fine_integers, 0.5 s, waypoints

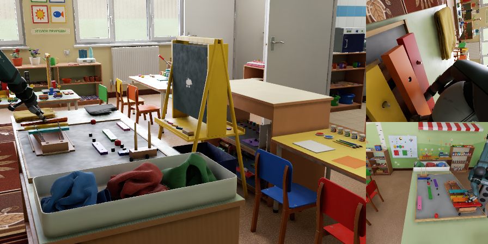R 91 608 81, 48 31 -82, -64 76 -8, 17, tips 15 24 124, 15 68 125, 7 45 63. Base. Camera 1193 -979 534, -25 93 -25, 97 26 0
9129,60772,8121,-8988,23744,1737,1697,1502,2423,12418,1510,6765,12534,667,4474,6296,0,0,0

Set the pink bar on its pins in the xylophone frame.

9090,60754,10757,-8987,23746,1742,2199,1497,2117,12419,1495,7169,12538,666,4474,6896,1,0,1
